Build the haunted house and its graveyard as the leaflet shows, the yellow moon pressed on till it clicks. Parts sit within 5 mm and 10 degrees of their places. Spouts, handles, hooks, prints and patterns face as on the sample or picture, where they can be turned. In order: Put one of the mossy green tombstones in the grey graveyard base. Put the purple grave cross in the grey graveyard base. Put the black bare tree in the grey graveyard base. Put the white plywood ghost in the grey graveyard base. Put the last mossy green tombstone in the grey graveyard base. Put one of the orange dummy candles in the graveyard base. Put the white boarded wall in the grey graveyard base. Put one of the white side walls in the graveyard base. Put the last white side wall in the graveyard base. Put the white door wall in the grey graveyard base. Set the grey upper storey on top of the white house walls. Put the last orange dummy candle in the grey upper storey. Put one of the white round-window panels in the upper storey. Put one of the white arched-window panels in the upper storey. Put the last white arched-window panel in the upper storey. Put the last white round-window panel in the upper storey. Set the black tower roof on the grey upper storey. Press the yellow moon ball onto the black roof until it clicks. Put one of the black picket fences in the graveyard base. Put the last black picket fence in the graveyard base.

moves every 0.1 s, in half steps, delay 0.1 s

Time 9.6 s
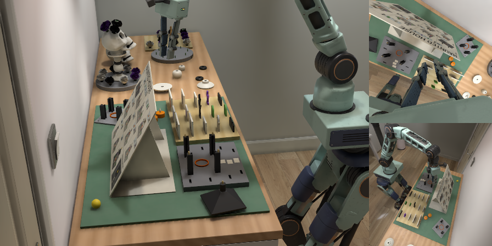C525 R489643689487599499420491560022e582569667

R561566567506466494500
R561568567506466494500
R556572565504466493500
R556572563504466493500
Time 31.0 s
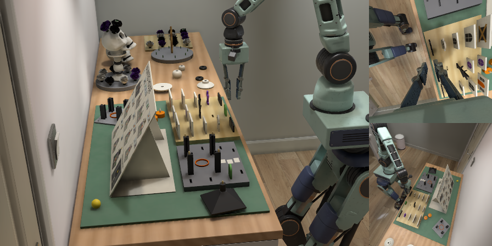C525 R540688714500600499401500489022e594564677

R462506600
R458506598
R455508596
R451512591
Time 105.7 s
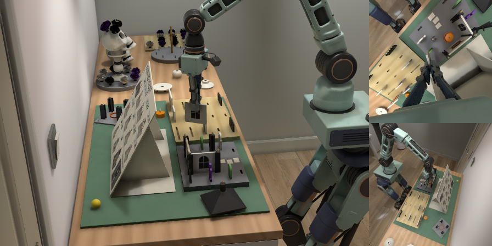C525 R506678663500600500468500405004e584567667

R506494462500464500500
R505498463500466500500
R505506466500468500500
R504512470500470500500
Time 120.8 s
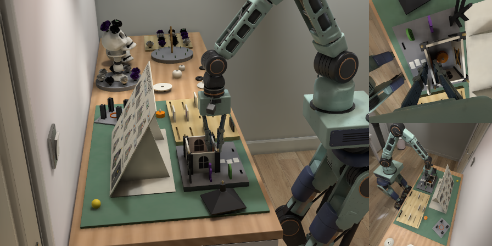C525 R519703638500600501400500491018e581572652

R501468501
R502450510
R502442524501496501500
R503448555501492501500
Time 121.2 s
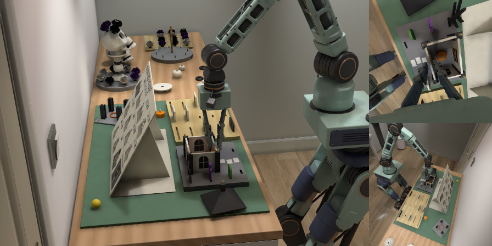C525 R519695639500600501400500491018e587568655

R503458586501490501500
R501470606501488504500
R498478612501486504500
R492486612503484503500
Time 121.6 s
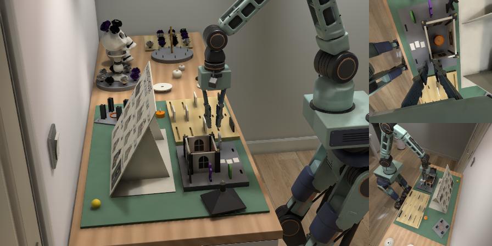C525 R520686661496600501402497481018e593564664

R485490611504484504540
R477492611506482506540
R472494609506480506540
R464498604506478506540
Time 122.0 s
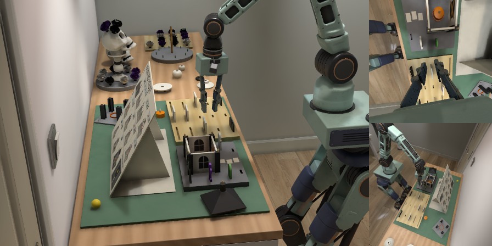C525 R517684682493600503405494470038e592564670

R454500603506478506540
R445502600506478506540
R437504595507476507539
R430506585509474508500
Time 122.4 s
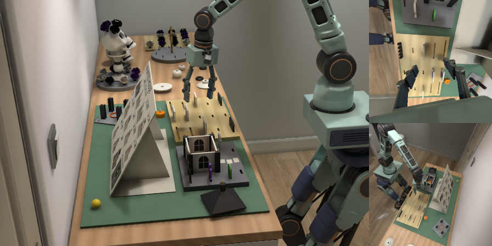C525 R504684707488599504413491452101e582568676

R421506579509472508500
R414508570509472508500
R408510564509472508500
R402512556511470508500
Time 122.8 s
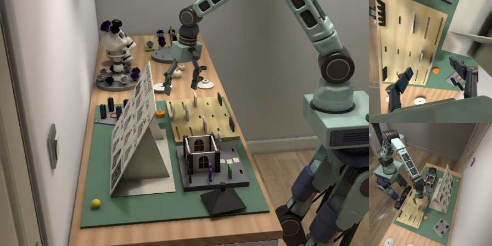C525 R486686723482598507425490434112e569577684

R399512547511470508500
R395514537511470508500
R392516532511470508500
R390518528513470510500
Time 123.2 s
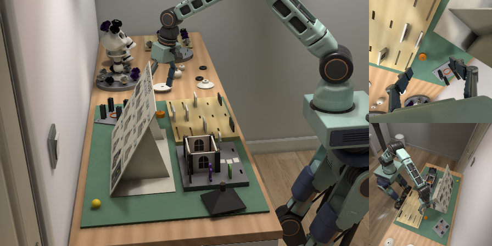C525 R467689732476597509440493420112e555590691

R390520519513470510500
R396522513513472510500
R405526509511474508500
R431526506510480507500
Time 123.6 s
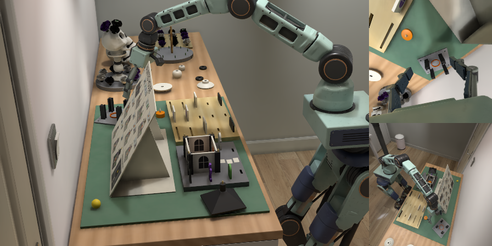C525 R445694737469595511459498409112e544609696

R460522501506488506500
R482510496
hold
R499500499
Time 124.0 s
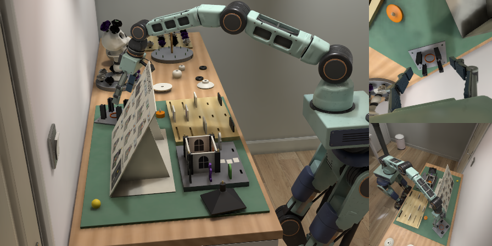C525 R437697738466593512466500406112e541615697

hold
R500502500
R499510501
R499522504
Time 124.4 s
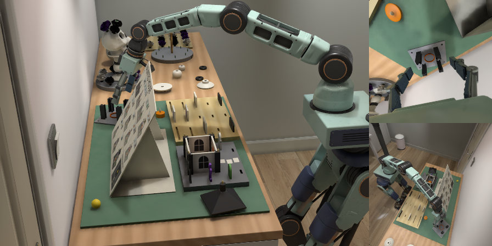C525 R437698738466593512466500406112e541615697

R499538507
R499548507
R499542504
R499530501500498500462
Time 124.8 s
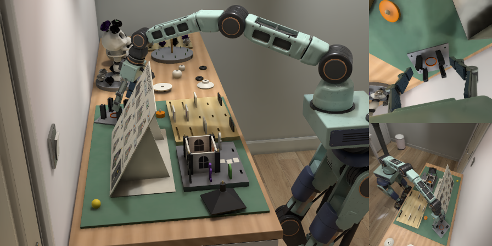C525 R437707739466593512466500406112e540620698

R500514500
R500506500
hold
hold
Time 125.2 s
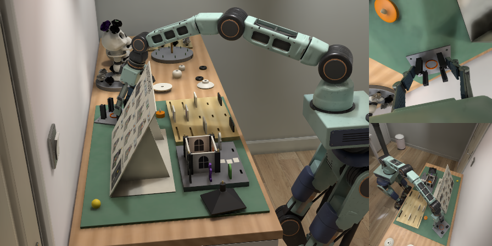C525 R437709739466593512467500406085e539621699

hold
hold
hold
R501488499
R507472498499498499500
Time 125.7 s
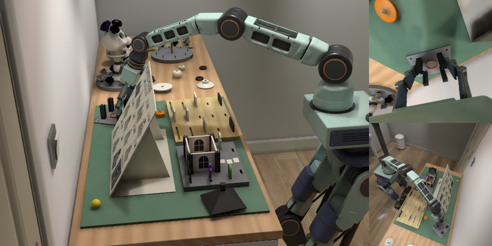C525 R437709739466593512467500406085e540620699

R530452498501486496500
R557442496501476493500
R580442491503468491500
R592454488503464489500
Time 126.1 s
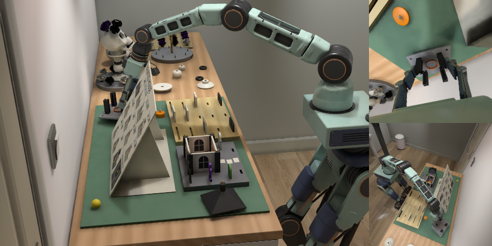C525 R448697738468594508483502402085e547605700

R593464481503464489500
R593470478501462490500
R591472474501462490500
R589474471500462489500
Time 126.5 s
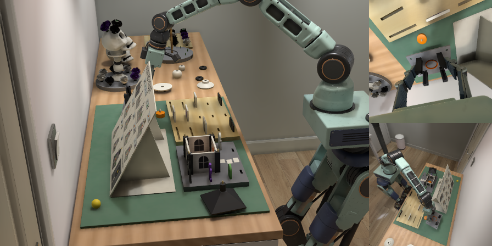C525 R467690733473596501511504401085e561588700

R586476466500462489500
R581478462500462492500
R576480456498462493500
R571482452498462493500
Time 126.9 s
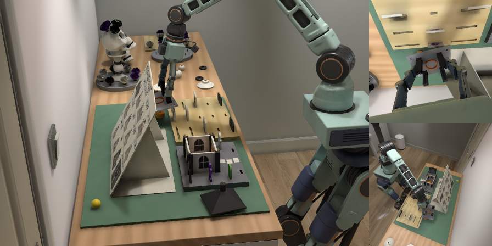C525 R485685724479598495539503408085e573578699

R565482446497462494500
R562482441497462494500
R555484437496462496500
R548486433496462496500
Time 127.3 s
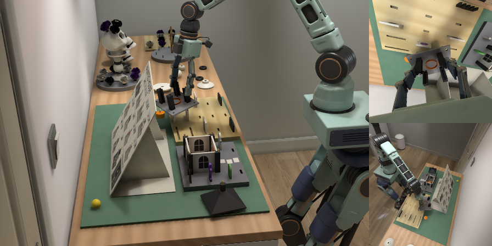C525 R498682712484598488563501423085e583571696

R544488428496462496500
R538488423496462499500
R531488419494462500500
R528490416493462499500
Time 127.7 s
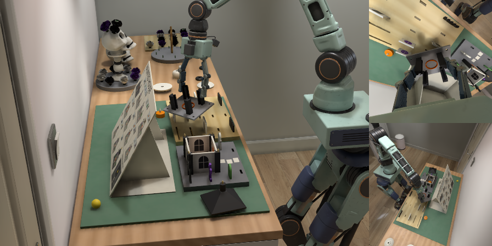C525 R506679697489598482581498441085e589568691

R521492412493462499500
R514494411493464502500
R509494406493462502500
R504496407492462503500
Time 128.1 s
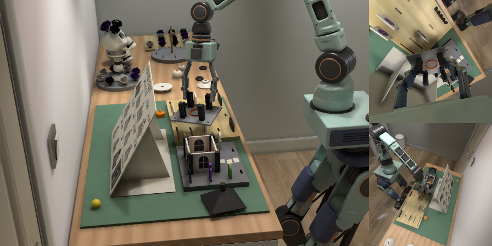C525 R510678678495597475594497466085e590567688

R498500404492462503500
R495502404490464504500
R493506407490466504500
R490510415490470504500
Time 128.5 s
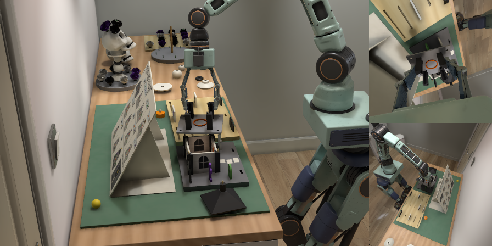C525 R509678655501595468600498497085e584569687

R490514441493478504500
R494516466496488501500
R498510487497494500500
R500504497
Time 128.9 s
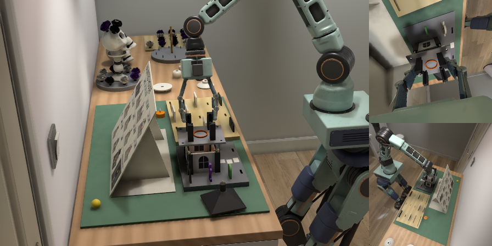C525 R508681646504594465600499509085e579571687

hold
hold
hold
R500502500496500499500
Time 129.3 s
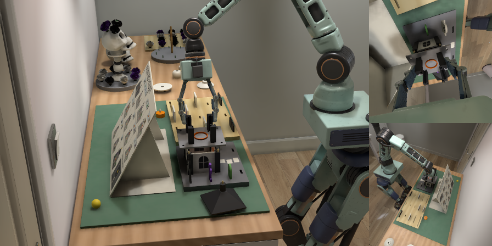C525 R508681646504594465600500509085e579571687

R499504499492500500500
R499508499492500500500
R500510497493500499500
R500510497
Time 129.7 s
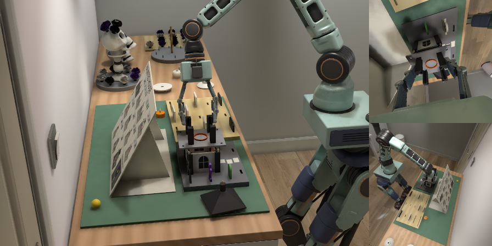C525 R508683646504591460600500509085e578572690

R500510500
R501510501
R501512501
R500500500500500500500
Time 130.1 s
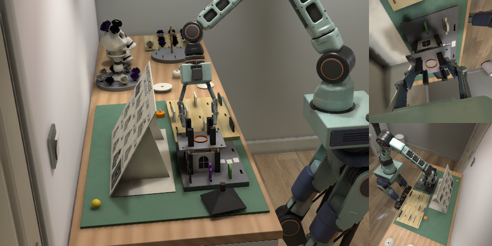C525 R508684646504591459600500509085e577573690

hold
hold
hold
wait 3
R503494500499502499500
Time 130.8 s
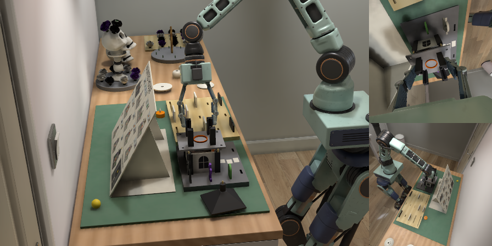C525 R508684646504591459600500509085e577573690

R503490500499506499500
R504488501500518500500
R508490500500528500500
R511490500500532500500
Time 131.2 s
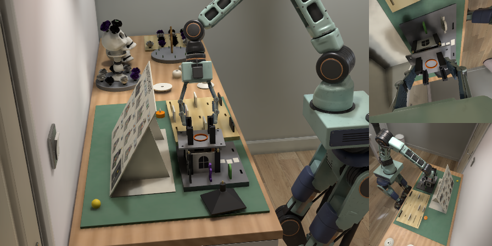C525 R508682646500591459600500499085e582570688

R511492500500534500500
R511494500501536499500
R511494497501538499500
R511494494500536500500
